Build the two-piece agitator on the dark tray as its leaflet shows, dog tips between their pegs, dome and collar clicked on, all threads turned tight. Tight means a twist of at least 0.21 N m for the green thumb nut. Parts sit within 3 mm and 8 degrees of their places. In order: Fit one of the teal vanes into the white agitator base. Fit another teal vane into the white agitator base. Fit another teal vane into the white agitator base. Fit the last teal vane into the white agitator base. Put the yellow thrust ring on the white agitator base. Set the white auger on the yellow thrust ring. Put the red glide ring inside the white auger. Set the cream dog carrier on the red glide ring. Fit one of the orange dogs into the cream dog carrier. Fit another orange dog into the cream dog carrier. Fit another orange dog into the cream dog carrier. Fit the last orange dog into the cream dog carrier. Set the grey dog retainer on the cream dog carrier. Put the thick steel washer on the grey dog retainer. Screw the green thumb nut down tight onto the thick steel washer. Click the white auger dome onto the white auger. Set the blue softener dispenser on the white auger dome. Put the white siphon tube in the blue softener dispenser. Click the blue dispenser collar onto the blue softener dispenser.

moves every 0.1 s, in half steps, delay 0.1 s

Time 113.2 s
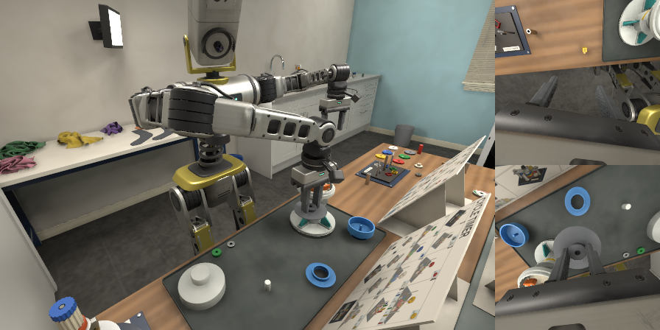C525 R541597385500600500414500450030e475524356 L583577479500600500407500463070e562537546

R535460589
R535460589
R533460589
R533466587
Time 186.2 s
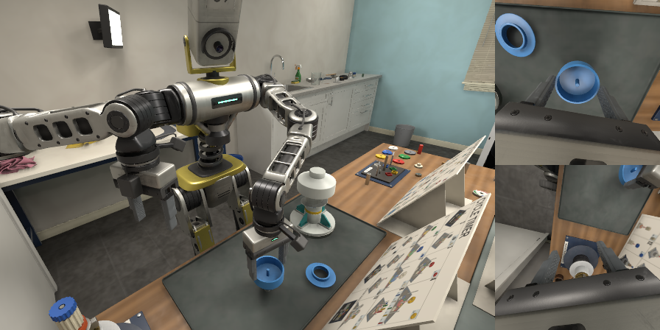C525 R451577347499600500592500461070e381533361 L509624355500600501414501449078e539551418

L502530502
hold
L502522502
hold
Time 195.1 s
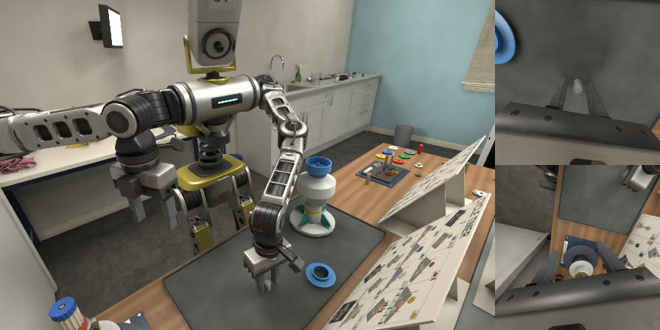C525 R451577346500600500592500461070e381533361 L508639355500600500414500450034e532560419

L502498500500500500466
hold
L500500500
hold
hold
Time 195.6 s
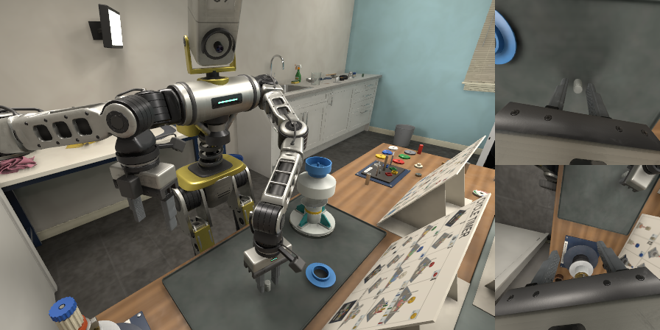C525 R451577346500600500592500461070e381533361 L509639355500600500414500450034e532560419

hold
hold
hold
L500496500
L500476500
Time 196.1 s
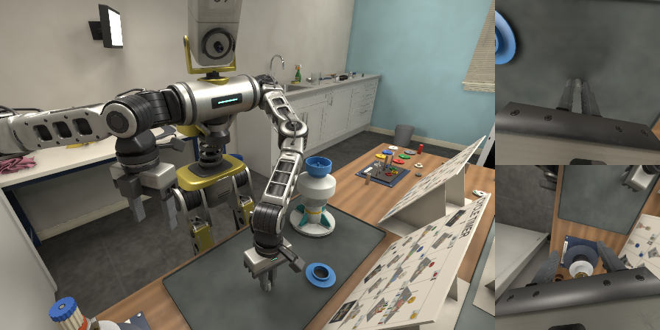C525 R451577346500600500592500461070e381533361 L509639355500600500414500450015e532560419

L500452500
L506428507
L512410516
L520402528
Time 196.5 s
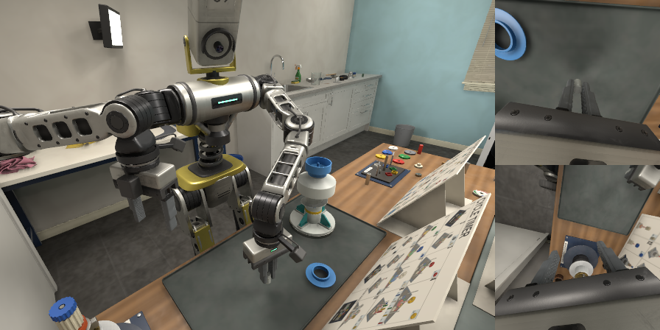C525 R451577346500600500592500461070e381533361 L509629355500600499414500450015e538554419

L530406543
L539418557
L545428566
L552436573
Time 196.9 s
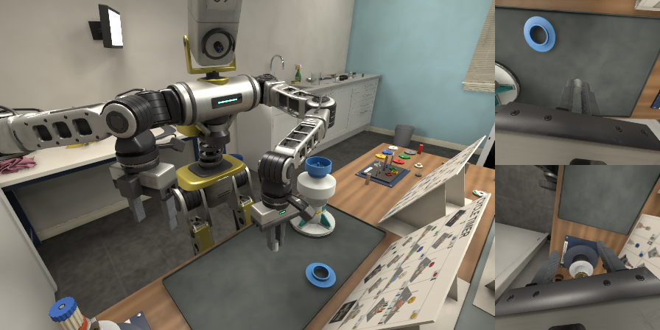C525 R451577346500600500592500461070e381533361 L515609364500600499414500450015e554542424

L553440577
L553442577
L555442576
L555444578
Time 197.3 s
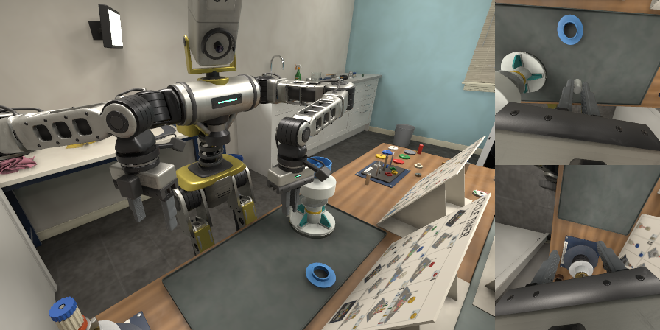C525 R451577346500600500592500461070e381533361 L526596380500600499414500450015e571534437

L555444578
L555444576
L555442576
L555442578e534472591
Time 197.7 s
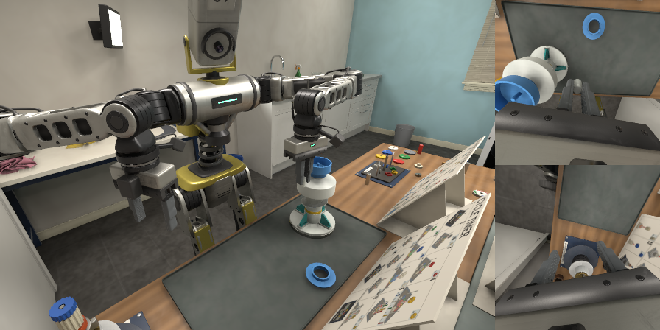C525 R451577346500600500592500461070e381533361 L538583397500600499414499450015e582528454

L553446577e525474589
L553462575e522488592
L549482569e516502586
L532510544e510512555
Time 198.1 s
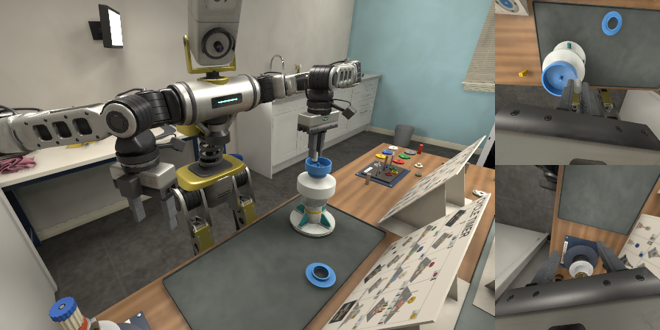C525 R451577346500600500592500461070e381533361 L550572413500600499414500450015e588523474

L512532518e505516522
L503530503
hold
hold
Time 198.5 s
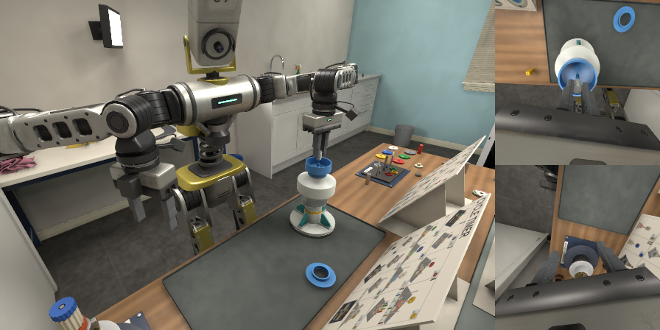C525 R451577346500600500592500461070e381533361 L554576419500600500414500450015e590526482

hold
L500508498
L501514496
L502516498
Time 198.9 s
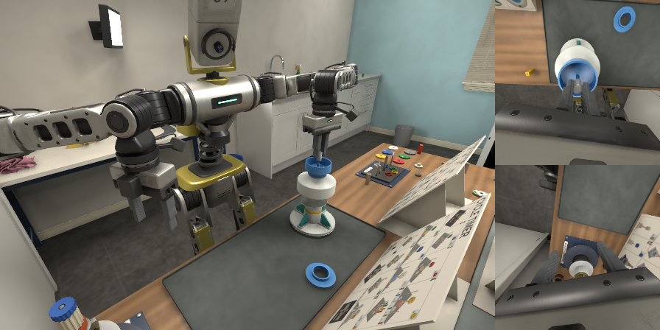C525 R451577346500600500592500461070e381533361 L554577419500600500414500450015e590526482

L500514500
L500516500
L500518500
L500522500
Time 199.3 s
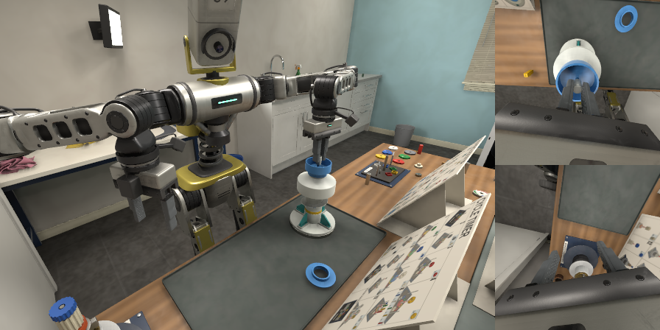C525 R451577346500600500592500461070e381533361 L554581419500600500414500450015e590528481

L500520500
L500512500
hold
L500502500
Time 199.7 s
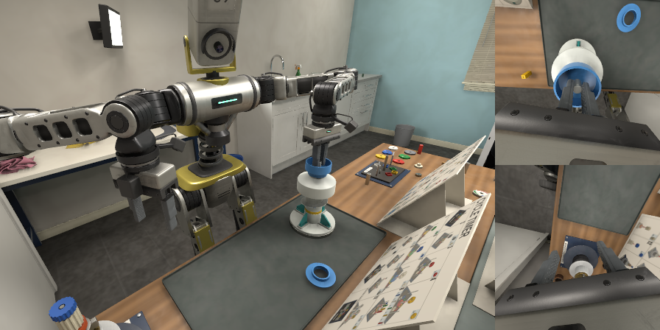C525 R451577346500600500592500461070e381533361 L554584419500600500414500450015e590529481

hold
L500502500500502500511
hold
hold
hold
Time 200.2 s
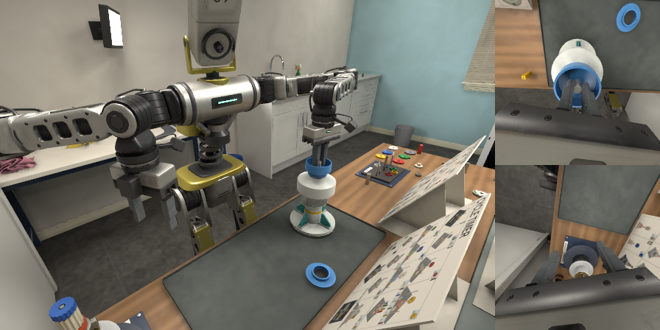C525 R451577346500600500592500461070e381533361 L554584419500600500413500450015e590529481

hold
hold
L500496500
L500478500
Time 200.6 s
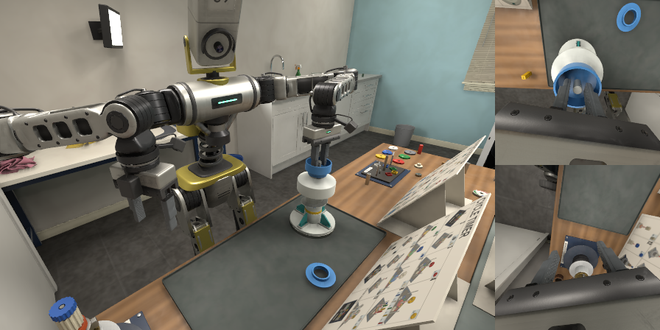C525 R451577346500600500592500461070e381533361 L554585419500600500413500450026e590529481

L500456500
L499440496
L497434486
L492454455
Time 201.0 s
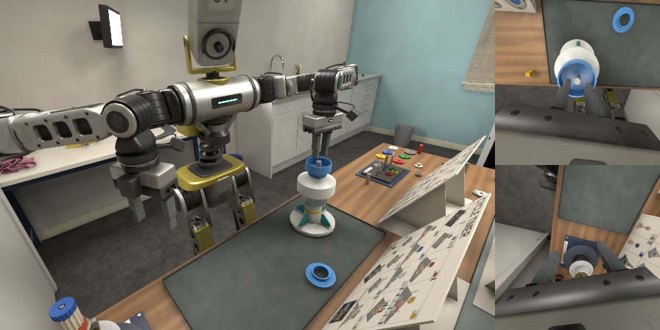C525 R451577346500600500592500461070e381533361 L554574418500600500413500450026e590526481

L488482423502500500540
L486514407e479494412
L486536405e476504417
L488546406
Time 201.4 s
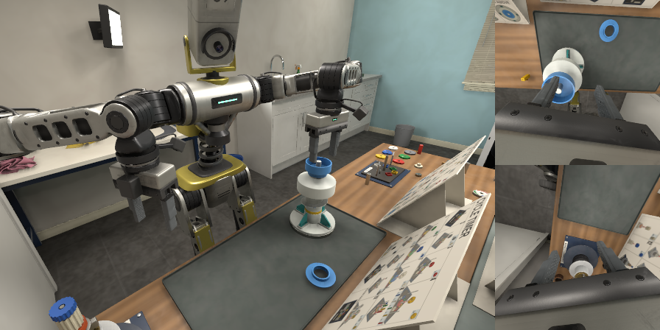C525 R451577346500600500592500461070e381533361 L551572402500600501413500450066e587523467

L488550406
L487556411
L488566417
L490576426
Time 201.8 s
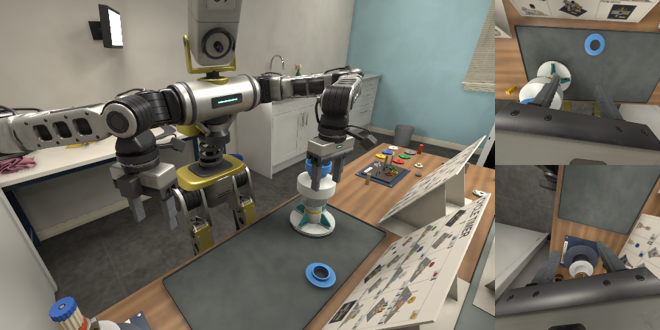C525 R451577346499600500592500461070e381533361 L548584382500600501413500450066e580527449

L490584435
L493592446
L495598456
L497602466
